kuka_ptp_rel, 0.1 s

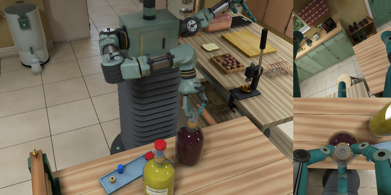R joints 99 15 -83 98 -142 113 -18, 559 -8 272, 42 3 -91, -42 -88 -22, 31, tips 0 -23 145, 22 12 145, -19 12 144. L joints 33 109 31 138 -115 84 -57, 347 346 588, 97 0 -23, -1 -100 -4, 142, tips 0 82 147, 71 -41 147, -71 -41 147. Torso joints 383. Base. Camera 1276 -485 1027, -73 28 -63, 35 94 0

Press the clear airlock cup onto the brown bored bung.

R: PTP_REL {A1 0.02, A2 0.04, A3 0.01, A4 0.15, A5 -0.02, A6 0.05, A7 0.09}
R: GRIP(16.3)
R: SET_thumb({thumb_x 0.0, thumb_y -11.4, thumb_z 7.4})
R: SET_index({index_x 13.9, index_y 7.4, index_z 10.2})
R: SET_middle({middle_x -12.6, middle_y 7.1, middle_z 9.3})
L: PTP_REL {A1 0.14, A2 -0.02, A3 0.02, A4 0.06, A5 0.05, A6 0.10, A7 -0.03}
